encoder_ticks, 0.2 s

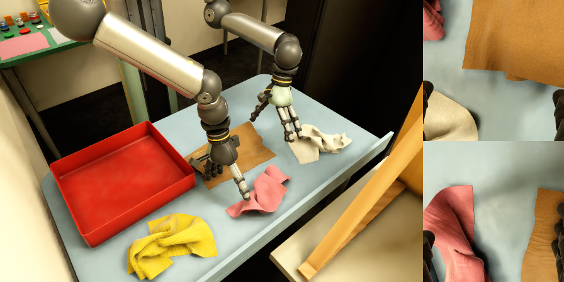R joints 67 17 -112 69 -44 -25 -41, 594 -110 46, 31 -1 -95, -95 0 -31, 126, tips 0 -75 145, 23 74 146, 0 74 147, -23 74 147. L joints 9 -9 15 83 -60 -83 48, 516 125 76, 12 -27 -95, -99 -4 -12, 126, tips 0 76 145, 23 -102 129, 0 -74 147, -23 -102 129. Torso joints 916. Base. Camera 974 -440 714, -58 41 -70, 60 80 -2
2809,2247,775,2831,1552,1763,1577,126,0,-75,145,23,74,146,0,74,147,-23,74,147,2153,1941,2214,2998,1368,1101,2590,126,0,76,145,23,-102,129,0,-74,147,-23,-102,129,916,0,0,2048

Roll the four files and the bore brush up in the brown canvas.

2808,2245,774,2828,1554,1764,1576,126,0,-76,145,23,75,147,0,74,147,-23,73,146,2159,1933,2275,2979,1313,1121,2587,125,0,71,145,23,-102,129,0,-70,147,-23,-102,129,916,0,0,2048
